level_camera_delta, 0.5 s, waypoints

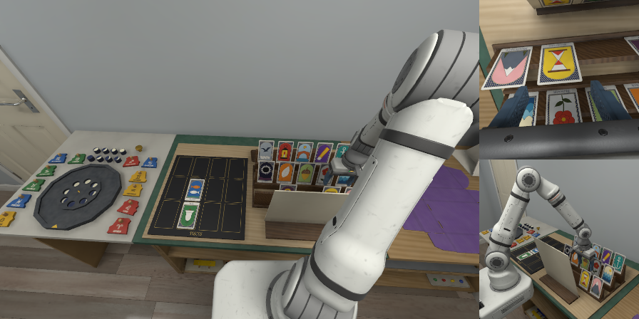R 379 628 448, 0 100 6, -100 -1 6, 79. Base. Head 0 48. Camera 804, 0 74 67, 100 0 0

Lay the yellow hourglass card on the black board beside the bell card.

R500539503500500499500 B500500500 E501500
